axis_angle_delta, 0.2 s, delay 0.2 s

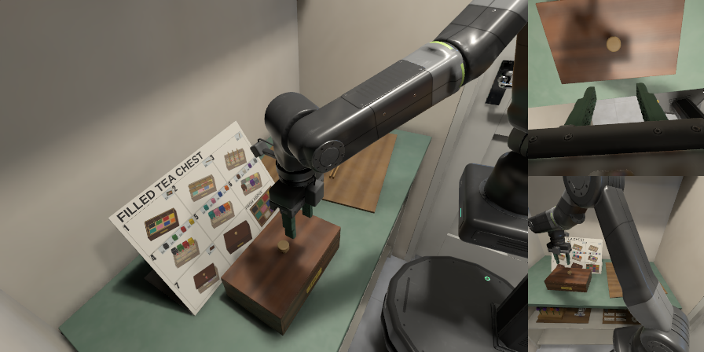R 502 402 221, 0 0 -100, -18 -98 0, 53. Base. Camera 348 755 667, 41 -65 -64, -89 -45 -11

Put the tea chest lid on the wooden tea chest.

position: -0.3 0.1 1.3; rotation: -0.32 0.95 0.03 0.3
base: 0.0 0.0 0.0
